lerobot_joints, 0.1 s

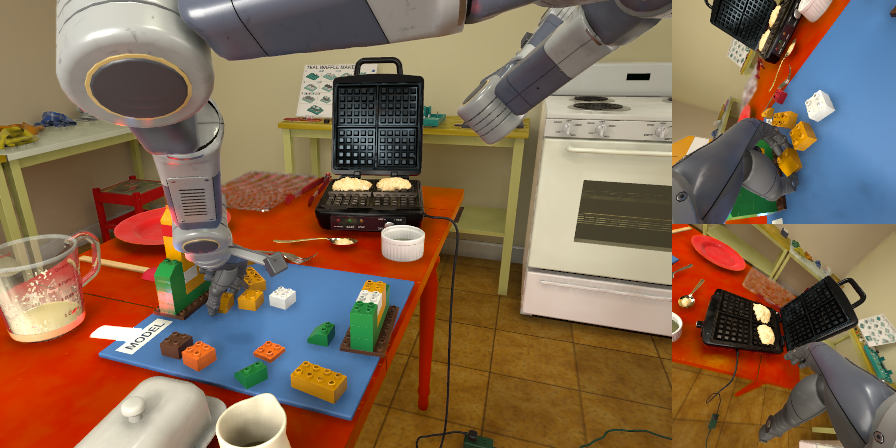R joints 16 53 61 97 -10 -113 -74, 398 -502 239, 0 0 -100, 100 -1 0, 96, tips 15 -12 123, 21 106 124, 4 106 125, -13 107 122, -28 104 102. L joints 38 75 -131 68 -3 5 60, 579 164 26, 35 7 -93, -42 90 -9, 35, tips 15 -21 125, 23 -71 125, 6 -72 125, -10 -40 66, -21 -39 60. Torso joints 626. Base. Camera -2 584 414, 58 -73 -35, -79 -62 -2
{"right_j1.pos": 15.6, "right_j2.pos": 52.8, "right_j3.pos": 60.9, "right_j4.pos": 97.1, "right_j5.pos": -10.4, "right_j6.pos": -112.8, "right_j7.pos": -74.4, "right_grip.pos": 100, "right_thumb_x.pos": 15.0, "right_thumb_y.pos": -12.0, "right_thumb_z.pos": 123.1, "right_index_x.pos": 21.1, "right_index_y.pos": 105.7, "right_index_z.pos": 124.2, "right_middle_x.pos": 4.0, "right_middle_y.pos": 106.3, "right_middle_z.pos": 125.3, "right_ring_x.pos": -12.5, "right_ring_y.pos": 106.7, "right_ring_z.pos": 121.6, "right_little_x.pos": -28.1, "right_little_y.pos": 104.4, "right_little_z.pos": 102.2, "left_j1.pos": 37.6, "left_j2.pos": 75.1, "left_j3.pos": -131.4, "left_j4.pos": 67.5, "left_j5.pos": -3.0, "left_j6.pos": 5.0, "left_j7.pos": 59.9, "left_grip.pos": 37, "left_thumb_x.pos": 14.6, "left_thumb_y.pos": -21.1, "left_thumb_z.pos": 124.5, "left_index_x.pos": 23.5, "left_index_y.pos": -71.4, "left_index_z.pos": 125.4, "left_middle_x.pos": 6.4, "left_middle_y.pos": -71.6, "left_middle_z.pos": 125.0, "left_ring_x.pos": -10.1, "left_ring_y.pos": -40.2, "left_ring_z.pos": 66.3, "left_little_x.pos": -21.0, "left_little_y.pos": -39.4, "left_little_z.pos": 59.9, "t1.pos": 626.2, "forward.pos": 0.0, "left.pos": 0.0, "turn_left.pos": 0.0}

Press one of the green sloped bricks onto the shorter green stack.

{"right_j1.pos": 15.6, "right_j2.pos": 52.8, "right_j3.pos": 60.9, "right_j4.pos": 97.1, "right_j5.pos": -10.4, "right_j6.pos": -112.8, "right_j7.pos": -74.4, "right_grip.pos": 100, "right_thumb_x.pos": 14.9, "right_thumb_y.pos": -12.0, "right_thumb_z.pos": 123.1, "right_index_x.pos": 21.1, "right_index_y.pos": 105.6, "right_index_z.pos": 124.3, "right_middle_x.pos": 3.9, "right_middle_y.pos": 106.3, "right_middle_z.pos": 125.3, "right_ring_x.pos": -12.6, "right_ring_y.pos": 106.7, "right_ring_z.pos": 121.6, "right_little_x.pos": -28.2, "right_little_y.pos": 104.3, "right_little_z.pos": 102.2, "left_j1.pos": 37.6, "left_j2.pos": 75.0, "left_j3.pos": -131.3, "left_j4.pos": 67.5, "left_j5.pos": -3.0, "left_j6.pos": 5.0, "left_j7.pos": 59.9, "left_grip.pos": 27, "left_thumb_x.pos": 15.1, "left_thumb_y.pos": -28.5, "left_thumb_z.pos": 123.5, "left_index_x.pos": 23.5, "left_index_y.pos": -67.0, "left_index_z.pos": 124.9, "left_middle_x.pos": 6.4, "left_middle_y.pos": -67.7, "left_middle_z.pos": 124.5, "left_ring_x.pos": -10.4, "left_ring_y.pos": -40.5, "left_ring_z.pos": 65.7, "left_little_x.pos": -20.7, "left_little_y.pos": -39.4, "left_little_z.pos": 60.0, "t1.pos": 626.2, "forward.pos": 0.0, "left.pos": 0.0, "turn_left.pos": 0.0}
